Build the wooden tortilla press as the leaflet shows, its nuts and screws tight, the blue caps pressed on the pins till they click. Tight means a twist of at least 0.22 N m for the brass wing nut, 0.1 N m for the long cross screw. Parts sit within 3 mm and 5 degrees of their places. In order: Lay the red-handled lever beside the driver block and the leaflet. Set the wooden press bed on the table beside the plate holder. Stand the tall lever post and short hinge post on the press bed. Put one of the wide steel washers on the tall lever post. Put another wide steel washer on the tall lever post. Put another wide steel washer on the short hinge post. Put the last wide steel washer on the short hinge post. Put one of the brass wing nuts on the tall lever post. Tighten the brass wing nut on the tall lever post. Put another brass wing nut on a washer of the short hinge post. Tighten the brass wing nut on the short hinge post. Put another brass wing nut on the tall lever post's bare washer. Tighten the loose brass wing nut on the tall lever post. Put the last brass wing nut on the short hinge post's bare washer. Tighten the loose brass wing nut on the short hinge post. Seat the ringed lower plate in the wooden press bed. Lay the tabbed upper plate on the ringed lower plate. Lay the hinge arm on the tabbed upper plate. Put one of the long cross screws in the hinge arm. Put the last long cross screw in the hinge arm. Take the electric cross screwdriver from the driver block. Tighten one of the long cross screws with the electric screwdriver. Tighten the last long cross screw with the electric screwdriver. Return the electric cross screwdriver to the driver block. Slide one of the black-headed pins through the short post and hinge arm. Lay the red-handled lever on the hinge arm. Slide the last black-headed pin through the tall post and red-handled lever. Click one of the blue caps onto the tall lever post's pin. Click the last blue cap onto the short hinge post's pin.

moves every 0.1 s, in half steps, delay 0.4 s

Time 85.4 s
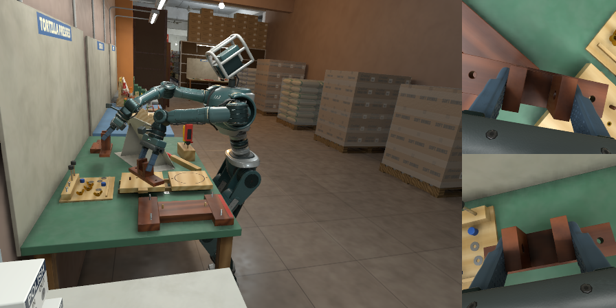C517 R345603618438576481471500596062e409543695 L422608529473592472429500570062e510544532

B484536501
B483537501
B482538500
B482539500
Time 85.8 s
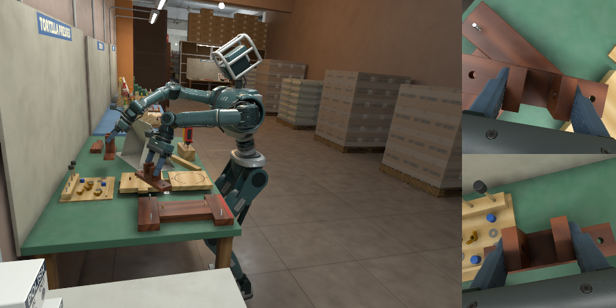C517 R354603607438576481471500596062e419543684 L431607518473592472429500570062e519544521

B482540500
B482540501
B481540501
B481540501
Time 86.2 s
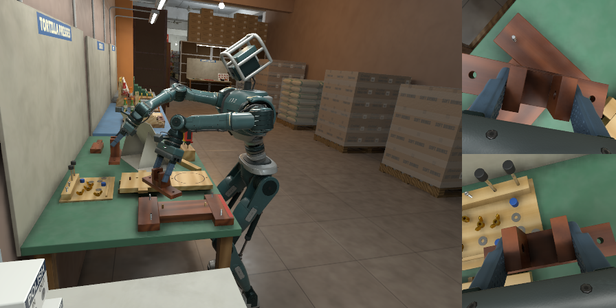C517 R366603593438576481471500596062e430543671 L443608505473592472429500570062e531544508

B481541500
B482540500
B482539500
B482539501
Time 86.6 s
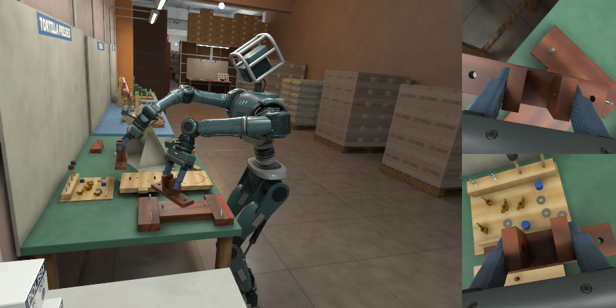C517 R378603579438576481471500596062e442543657 L456608491473592472429500570062e544544494

B483538501
B483537501
B483536500
B484535500
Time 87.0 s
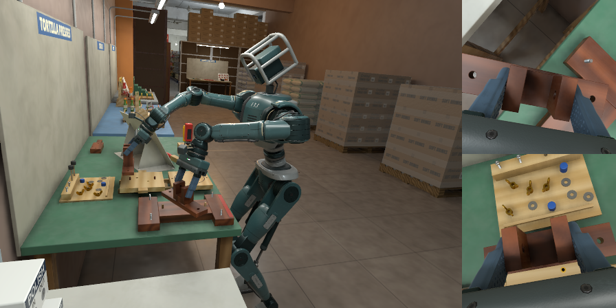C517 R391604565438577481471500596062e455543642 L468608476473592472429500570062e557544479

B485533500
B486531501
B486530501
B487528500
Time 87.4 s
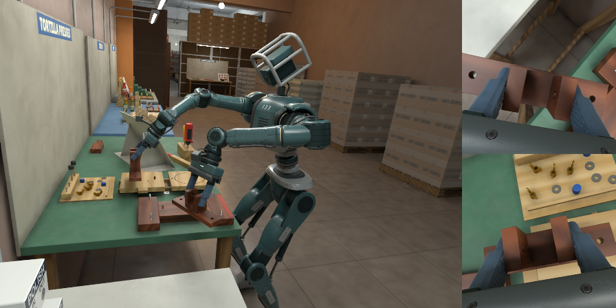C517 R403604551438577481470500595062e467543629 L480608463473592472428500570062e569544466

B489525500
B490522500
B491520500
B491518500
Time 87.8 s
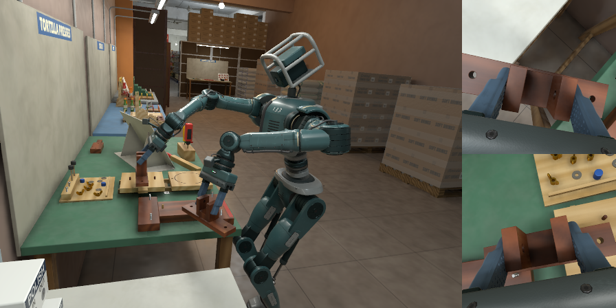C517 R413603540439577481470500595062e477543617 L491608452473592472428500570062e579544455

B493516501
B494513501
B495510500
B497507500
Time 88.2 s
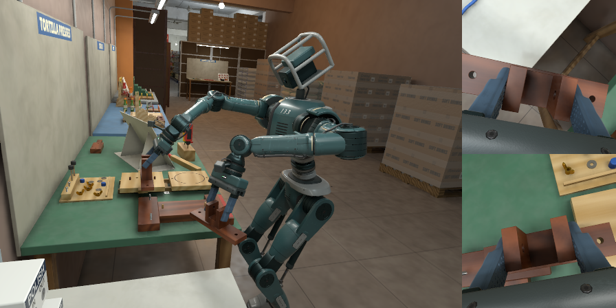C517 R420603531439577481470500595062e484543609 L498608443473592472428500570062e586544447

B498505500
hold
B500505500
B500511500
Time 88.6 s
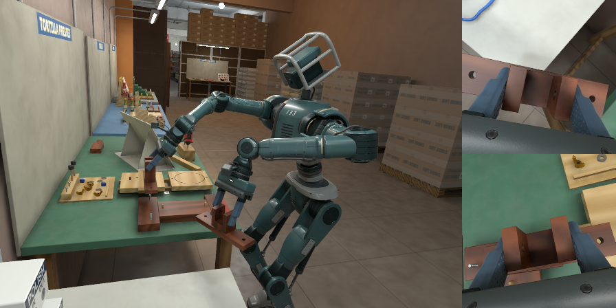C517 R425603526439577481470500595062e488543604 L502608438473592472428500570062e590544442

B500519501
B500526501
B500530502
B500532501
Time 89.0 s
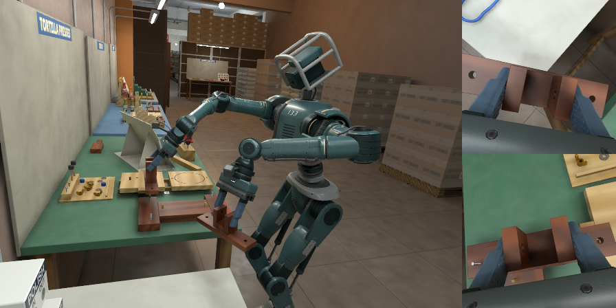C517 R426603525439576481470500595062e489543603 L503607437473592472428500570062e591544440

B500531501
B500528501
B499523502
B499516501
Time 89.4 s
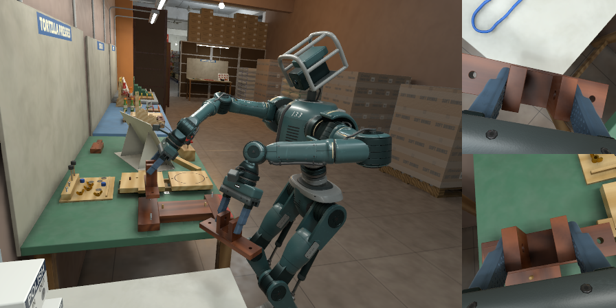C517 R429603515439577480470500595062e492543593 L507608427473592472428500569062e595544431

B500508500
hold
hold
hold
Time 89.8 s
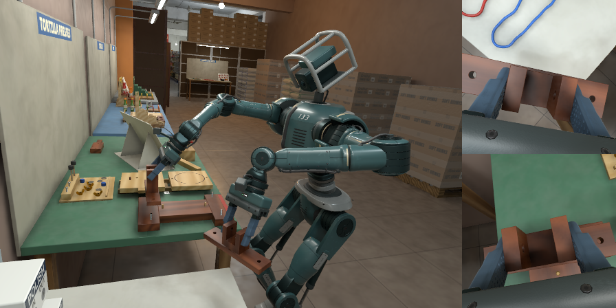C517 R433604502439577480469500595062e496543581 L511608415473592472428500569062e599544419

hold
hold
hold
R499500502
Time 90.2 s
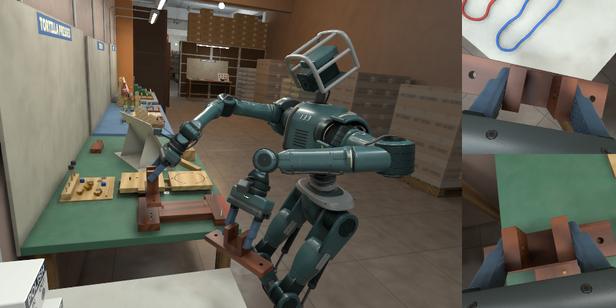C517 R433604501439577480469500595062e496543579 L512608413473592472428500569062e600544417

R494508511500502500500
R488518519
R484524524499504502500
R485522522499504502500
R491514514
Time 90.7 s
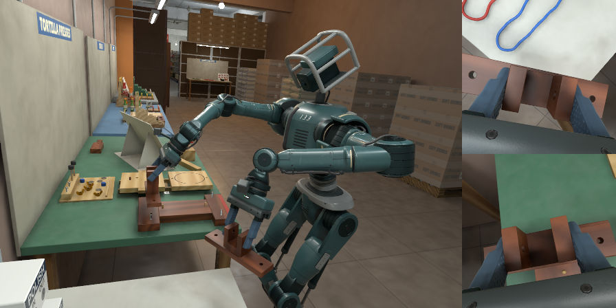C517 R433604501439576480469500595062e496543579 L512608413473592472428500569062e600544417

hold
hold
hold
R502506501500502500500
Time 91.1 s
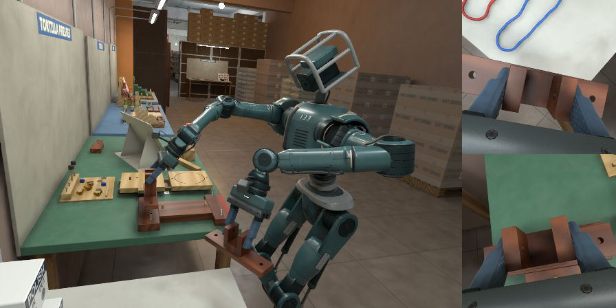C517 R430608505438576482472500596062e495546581 L512608413473592472428500569062e600544417

R503516503
R503522503500502500500
R503518503498502499500
R502510501
hold
